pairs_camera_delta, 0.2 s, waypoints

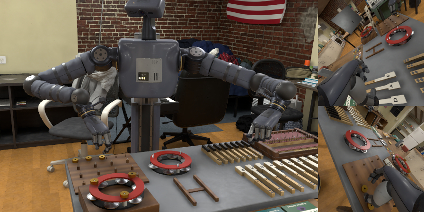R -231 171 1320, -3 96 27, 78 19 -60, 36, tips 15 21 124, 24 72 125, 6 72 125, -10 40 66, -21 39 60. L 370 140 1218, -3 96 27, 82 -13 56, 31, tips 16 -15 107, 16 -79 108, 6 -44 74, -9 -40 66, -21 -39 59. Base. Camera 584, 3 -96 -27

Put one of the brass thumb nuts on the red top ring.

R: position x=+0 y=+1 z=+0 grip=-1 thumb thumb_x=+0 thumb_y=+0 thumb_z=+0 index index_x=+0 index_y=+0 index_z=+0 middle middle_x=+0 middle_y=+0 middle_z=+0 ring ring_x=+0 ring_y=+0 ring_z=-1 little little_x=+0 little_y=+0 little_z=+0 | L: position x=+0 y=+0 z=+0 grip=-1 thumb thumb_x=+0 thumb_y=+0 thumb_z=+0 index index_x=+0 index_y=+0 index_z=+0 middle middle_x=+0 middle_y=+0 middle_z=+0 ring ring_x=+0 ring_y=+0 ring_z=+0 little little_x=+0 little_y=+0 little_z=+0 | base forward=+0 left=+0 turn_left=+0.0
